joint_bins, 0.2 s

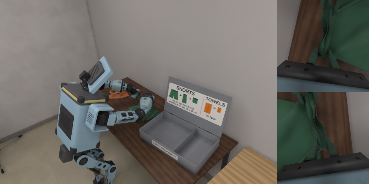R joints 86 10 -59 53 53 -58 -60, 717 -64 70, 45 31 -84, 88 1 48, 30. L joints 102 17 -97 59 78 -43 -47, 706 81 67, 45 -30 -84, -88 0 -47, 30. Torso joints 428. Base. Camera -394 -1278 1267, 52 67 -53, 75 -66 -9

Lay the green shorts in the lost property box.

129 131 129 135 126 127 131 70 132 131 126 133 127 128 132 70 128 128 128 128
